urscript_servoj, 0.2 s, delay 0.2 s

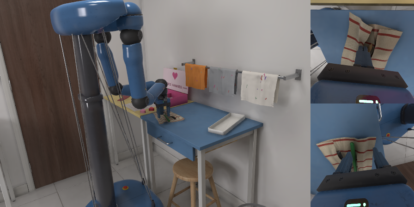R joints -34 -1 102 0 -101 -46, 369 -19 837, 0 0 -100, -99 17 0, 62. L joints -17 2 94 0 -96 -83, 429 107 810, -1 1 -100, 98 -17 -1, 2. Torso joints 737. Base. Camera -519 -1444 1431, 48 83 -29, 85 -52 -7
servoj([-0.5962, -0.0166, 1.7753, 0.0003, -1.7582, -0.8027]) # right
rq_move(87) # right
servoj([-0.3049, 0.0289, 1.6390, -0.0028, -1.6761, -1.4401]) # left
rq_move(250) # left
set_torso([0.737])
set_base([0.000, 0.000, 0.0000])

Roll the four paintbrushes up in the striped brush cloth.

servoj([-0.5958, -0.0158, 1.7742, 0.0006, -1.7584, -0.8035]) # right
servoj([-0.2955, 0.0869, 1.5672, -0.0027, -1.6606, -1.4489]) # left
rq_move(247) # left
